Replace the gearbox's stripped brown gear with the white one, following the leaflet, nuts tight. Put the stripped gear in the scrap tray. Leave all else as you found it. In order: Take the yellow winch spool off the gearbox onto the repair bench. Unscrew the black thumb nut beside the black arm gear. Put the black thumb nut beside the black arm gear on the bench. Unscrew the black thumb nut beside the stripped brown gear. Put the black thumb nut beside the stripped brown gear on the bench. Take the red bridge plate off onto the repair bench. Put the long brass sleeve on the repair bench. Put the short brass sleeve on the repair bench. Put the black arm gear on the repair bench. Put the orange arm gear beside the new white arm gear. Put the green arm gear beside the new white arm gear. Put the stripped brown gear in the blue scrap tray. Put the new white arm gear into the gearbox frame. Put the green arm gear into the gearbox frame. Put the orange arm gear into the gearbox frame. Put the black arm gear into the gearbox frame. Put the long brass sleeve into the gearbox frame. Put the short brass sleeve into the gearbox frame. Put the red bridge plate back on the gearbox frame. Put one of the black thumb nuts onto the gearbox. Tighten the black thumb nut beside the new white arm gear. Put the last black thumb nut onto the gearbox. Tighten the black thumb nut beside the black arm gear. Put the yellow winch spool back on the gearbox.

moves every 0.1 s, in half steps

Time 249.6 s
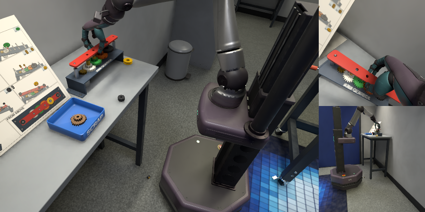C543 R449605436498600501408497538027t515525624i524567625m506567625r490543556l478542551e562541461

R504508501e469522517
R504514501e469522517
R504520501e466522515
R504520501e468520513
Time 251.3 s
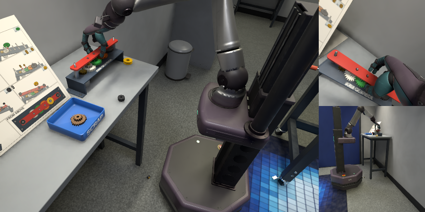C543 R449609436498600501408498538040t515519624i524574625m506575625r490542559l478541553e561542463

Rr500499504l500500503
Rr500500504l500500503
R504494499r500500502l500500502
R504472499r500500502
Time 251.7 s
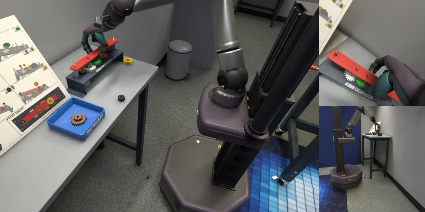C543 R449609436498600501408498538040t515519624i524574625m506574625r490541563l478540557e561542463

R504450499r500500502
R508442498r500500502l501500501
R514448491
R529462471500496500500r500499501e492504500
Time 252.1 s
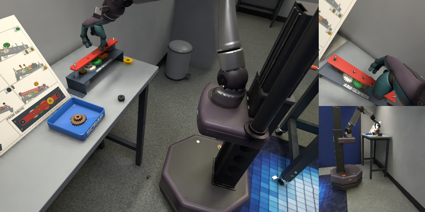C543 R450601435498600501408498538040t515519624i524574625m506574625r490541566l478540559e563541461

R547474449500490500500l500499501e502500500
R564486425500484500500e511494496
R577490410500480498500e516490490
R584496403498480498500e518490490
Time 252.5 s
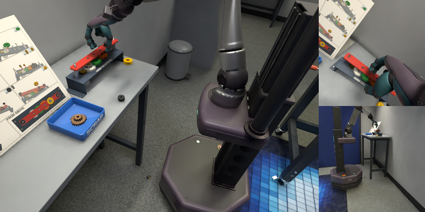C543 R458598425498600501405498531040t515519624i524574625m506574625r490540566l478539560e569538458

R585498400498478498500l501500500e514492491
R584506405500478498500e509496496
R581518409499478496500
R571540422499482496500
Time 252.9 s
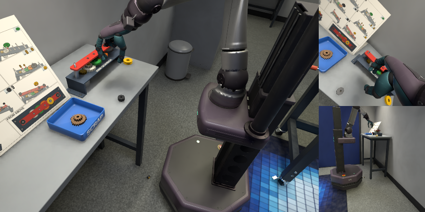C543 R471598408499600500402499520040t515519624i524574625m506574625r490540566l479539560e575535456

R558562437500486498500
R542586456e472498485
R529602473e461498482
R518598488
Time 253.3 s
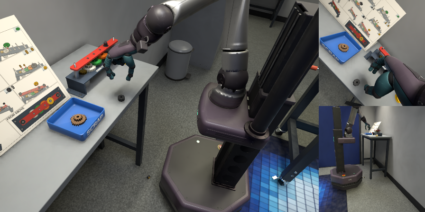C543 R478611399500600501401500514040t515519624i524574625m506574625r490540566l479539560e575534453

R511578496
R508548500498500500500
hold
hold
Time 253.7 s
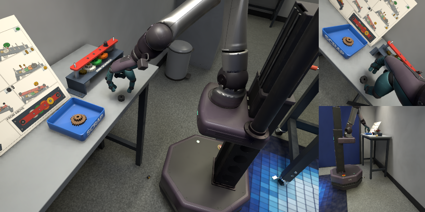C543 R479622399500600500401500513040t515519624i524574625m506574625r490540566l479539560e572533450

hold
hold
R502522500t500504500i500496500m500496500
R500546498t500505500i500497500m500497500r500500499
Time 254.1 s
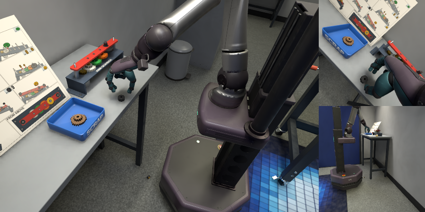C543 R479623399500600500401500514039t515520624i524574625m506574625r490540566l479539560e572533450

R500556498t500503500i500497500m500497500r501500500
R502546500t500506499i500497499m500497499r500500499l500500499
R504528501t500499500i500499500m500499500r500500501l500501500
Rt500507499i499496499m500496499r500500499l500500499
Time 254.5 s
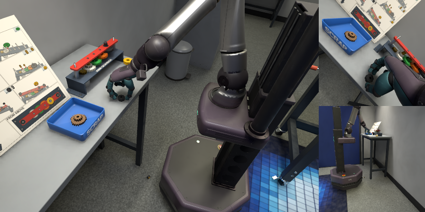C543 R479631398500600500401500513029t515525624i524570625m506570625r490540566l479539559e567533447

Rt500498501i500501501m500501501r500500501l500500501
hold
hold
Ri500501500m500501500
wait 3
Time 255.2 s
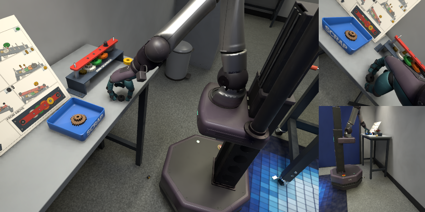C543 R479631398500600500401500514032t515523624i524571626m506571626r490540567l478539560e567533447

R502498502
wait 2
Rt500505500i500495500m500494500
hold
Rt500505500i500494500m500494500
Rt500505500i500494500m500494500
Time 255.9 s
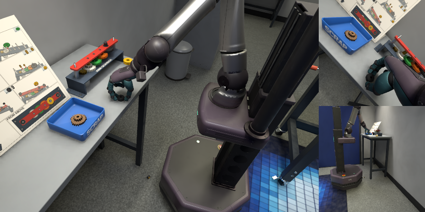C543 R479631398500600500401500514022t515528624i524566626m506565626r490540567l478539560e567533447

Rt500504500i500494500m500494500
Rt500499500i500496500m500497500
Rt500506498i500498499m500498498r500500499l501500499
Rt501512496i499496498m500496497r500500497l501500497
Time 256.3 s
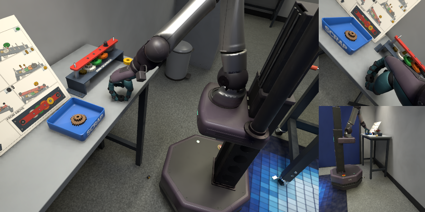C543 R479631398500600500401500514019t515527625i524562626m507562626r490540567l479539560e567533447

Rt501517495i499495498m499495497
Rt501515496i499493498r500500497l501500497
R504484501i499492498m499493498r500500497l501500497
R505460503r500500497e496508519
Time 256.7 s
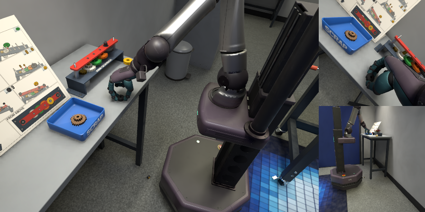C543 R479631398500600500401500513017t515531624i524563626m506562625r490540563l479539556e567533447

R503428504t501513496r500500497l500500498e511506524
R501398504r500500497l500500498e517508531
R495382505e511512534
R483374508m500494497r500501497l500501498e497514535
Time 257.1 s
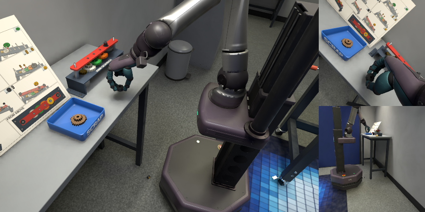C543 R478617398500600500401500514017t515530624i524563626m506561625r490540559l479539553e573533450

R466382511500494500500e473522538
R448398515500484500500
R427426521500474500500
R406454528500466500500r499501499l500501499
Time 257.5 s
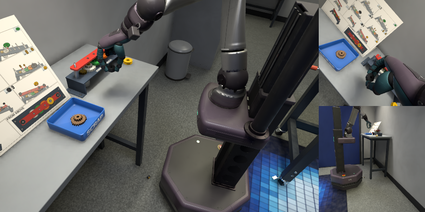C543 R470599400500600500400500506017t515530624i524563626m506561625r490541557l479540552e570536456

R390476531500462500500e373574557
R382492533500460500500e362588554
R386502530500460500500r500502499l500501499e365594541
R396506528500464500500e379592525
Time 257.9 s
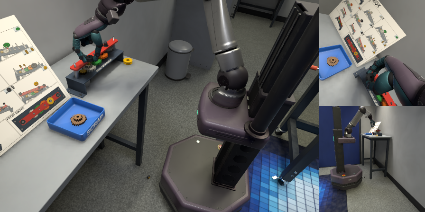C543 R450596405501600500401501484017t515530624i524563626m506561625r490542556l478541551e552547464

R417512524498472502500e400578513
R444518518e426560505
R470518510
R487512505
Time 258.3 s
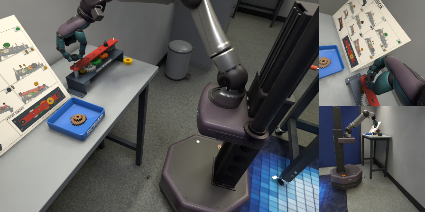C543 R439599408501600500404501472017t515530624i524563626m506561625r490543556l478542550e542555466

hold
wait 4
R505500503500500500500
hold
R505506503
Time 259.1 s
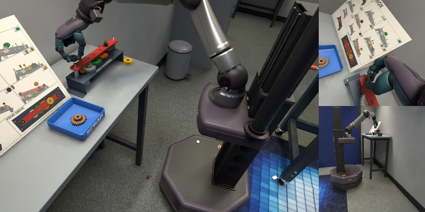C543 R438600409500600500404500472017t515530624i524563626m506561625r490543556l478542550e542556466

R504512501i498491497m500495498
R504516501
R504516501
R504512501
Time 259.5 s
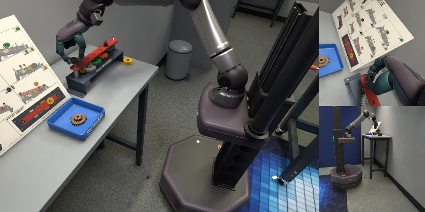C543 R438602409500600500404500472017t515530624i523563625m506562625r490543556l478542550e542556466

hold
hold
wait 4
R504502501
hold
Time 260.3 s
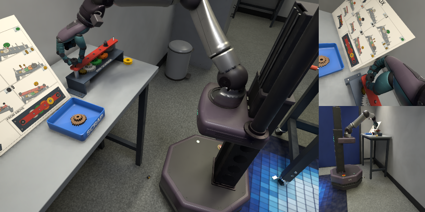C543 R438603409500600500404500472017t515530624i523563625m506562625r490543556l478542550e542556467

hold
hold
R504508501
R504516501500508500500
R504516501500544500500e486482464
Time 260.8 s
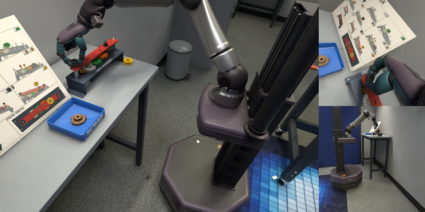C543 R438604409500600500404500473017t515530624i523563625m506562625r490543556l478542550e542556467

R504510499500586500500e488454423
R506502501500620500500e479444390
R504500501500628502500
R505498503500596502500
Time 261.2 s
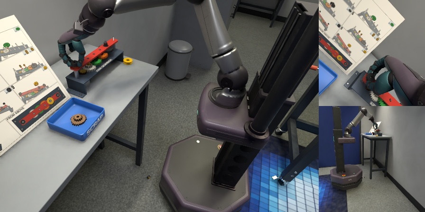C543 R438605408501600499404502528017t514531624i523563625m506562625r490543556l478542550e543546452

hold
R505500503
R505500503502506502500
hold
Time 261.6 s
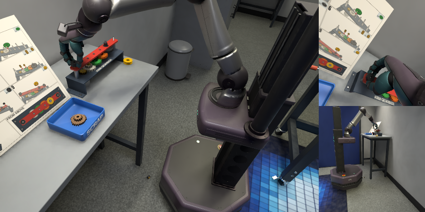C543 R438605408500600499413500549017t515530624i523563625m506562625r490543556l478542550e541544446

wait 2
Rt501507498i499496498m500497499
Rt499500500i500499500m500499500
Rt500498500i500502500m500502500
Rt500496500i500504500m500504500
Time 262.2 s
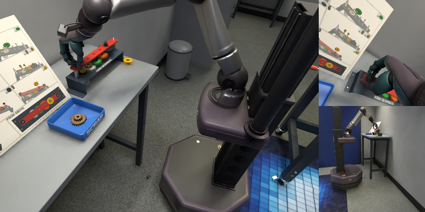C543 R438605409500600500413500550019t515529624i524564625m506562625r490543556l478542550e541544445

R504500501t500493500i500507500m500509500r500499502l500499501
Ri500507500m500507500r500497503l501498505
Rt500497500i500504500r500498506l500498504
Rr500499504l501498504
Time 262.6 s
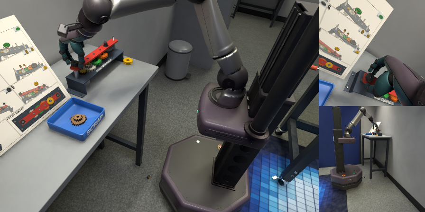C543 R438605409500600500413500550033t515523624i524571625m506570625r490540559l478540554e541544445

Rl500499504
Rr500500502l501500504
R502498502500494500500r500500502
R498494502500480500500r500500502
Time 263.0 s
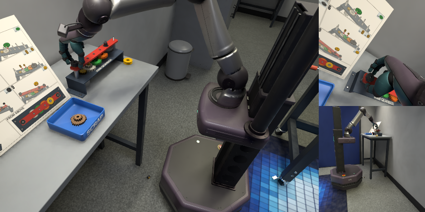C543 R438605409500600500413500549033t515523624i524571625m506571625r490540563l479539558e541544446

R485494495500476500500r500500502l500500501
R466494483498480500500r500500502e444544504
R450498486r500500502e429554494
R442500508e429556494
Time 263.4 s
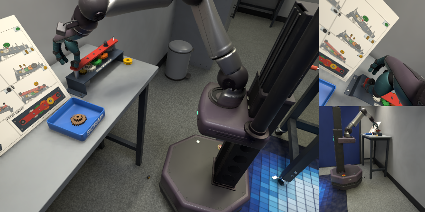C543 R433604406500600500408500539035t515521624i524571625m506571625r490540565l478539559e538547447

R459502537e450544504
R488502560t500503500e480528523
R523500561e509508531
R554500542t494502500e527492529
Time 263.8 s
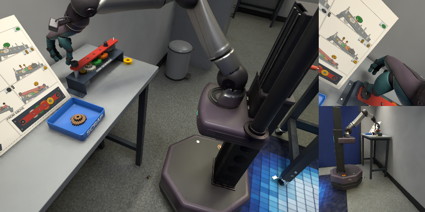C543 R428604413500600500408500539029t521527624i524571625m506571625r490540566l478539559e536550449

R564502505t492497501e524488515
R554502464t494494501e503494495
R521500446t499496500e471512480
R484500444t501497500e440532470
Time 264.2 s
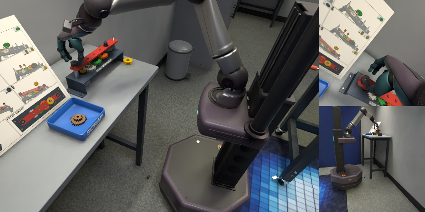C543 R436604411500600500408500539033t510523624i524571625m506571625r490540566l478539559e542546449

R458500468t504498500e427546472
R445502501t504501500e429550482
R456502536t505505500e449544501
R484502561t502508499e478528521
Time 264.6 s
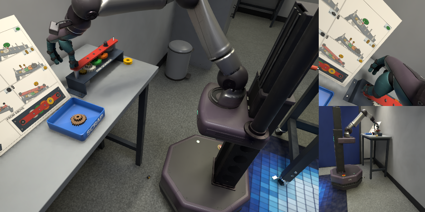C543 R429604408500600500408501538039t517517625i524571625m506571625r490540566l478539559e535550446

R521500561t499509499e507510531
R552500544t494506499e527492531
R563502509t491499500e524488515
R555502468t493494501e503494495
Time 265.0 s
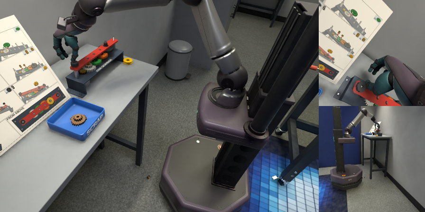C543 R433604415500600500408500539024t516531623i524571625m506571625r490540566l478539559e541547451

R523502446t496492502e471512480
R484500444t500493501e440532470
R458500464500500500500t504494501e427546473
R445502499t507499500e427552483
